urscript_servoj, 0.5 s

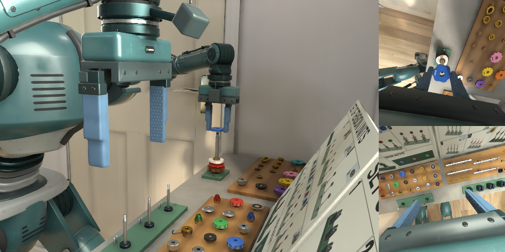R joints 89 43 -62 115 -78 115 -105, 379 -174 235, 0 0 -100, 0 -100 0, 110. L joints 90 97 -79 129 97 -99 -57, 291 394 148, -1 0 -100, 100 0 -1, 42. Torso joints 321. Base. Camera 589 -485 326, -40 90 -19, 91 41 2
servoj([1.5548, 0.7554, -1.0770, 2.0130, -1.3618, 2.0084, -1.8401]) # right
rq_move(0) # right
servoj([1.5749, 1.6879, -1.3848, 2.2536, 1.7008, -1.7246, -0.9923]) # left
rq_move(158) # left
set_torso([0.321])
set_base([0.000, 0.000, 0.0000])

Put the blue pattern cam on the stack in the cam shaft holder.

servoj([1.5543, 1.6915, -1.4027, 2.2587, 1.6787, -1.6931, -0.9934]) # left
rq_move(184) # left
